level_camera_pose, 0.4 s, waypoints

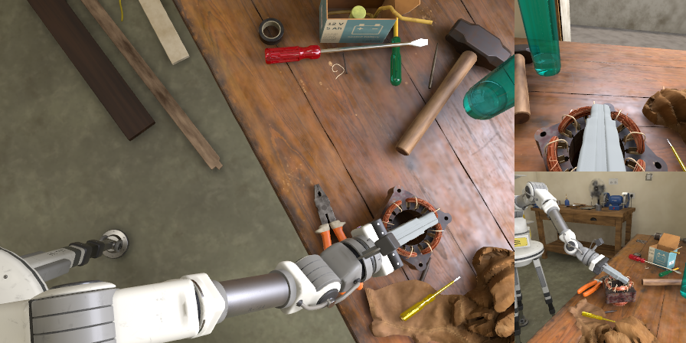R 286 842 45, 84 37 39, 42 0 -91, 0. Camera 1693, 0 99 15, 100 0 0
R571711261584537539542500409000

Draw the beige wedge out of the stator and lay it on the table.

R571710261584537539542500409000
